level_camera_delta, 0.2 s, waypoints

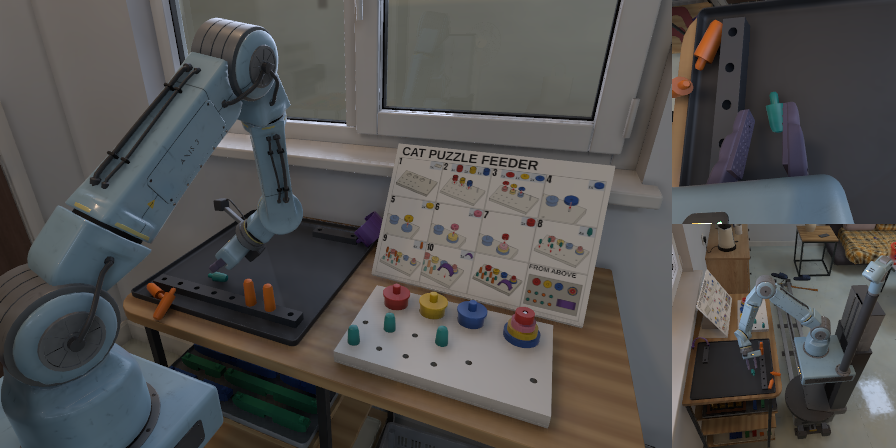R -265 477 822, -73 66 18, 24 1 97, 30. Base. Camera 532, -1 44 90, 100 3 0

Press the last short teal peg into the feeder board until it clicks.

R500504499500500500500 B500500500
